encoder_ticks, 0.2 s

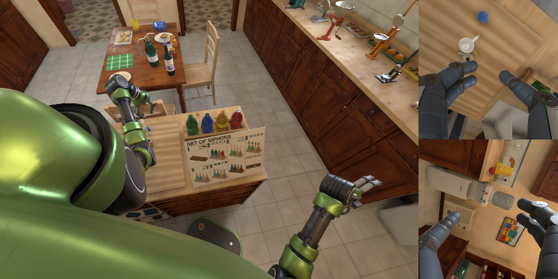R joints 9 -7 122 -34 -92 19, 514 -435 300, 64 -73 -24, 42 7 90, 80, tips 0 -49 146, 12 48 147, -12 48 147. L joints 51 29 82 37 -98 113, 484 622 234, -3 2 -100, 90 -43 -4, 30, tips 0 24 146, 12 -23 146, -12 -23 147. Torso joints 793. Base. Camera 95 33 934, 47 24 -85, 45 -89 0
2147,1974,3431,1659,998,2270,80,0,-49,146,12,48,147,-12,48,147,2629,2380,2976,2471,929,3332,30,0,24,146,12,-23,146,-12,-23,147,793,0,0,2048

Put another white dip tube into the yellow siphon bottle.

2147,1975,3430,1659,997,2270,80,0,-48,146,12,49,147,-12,49,147,2679,2407,2910,2475,931,3269,31,0,24,146,12,-23,147,-12,-23,147,793,0,0,2048
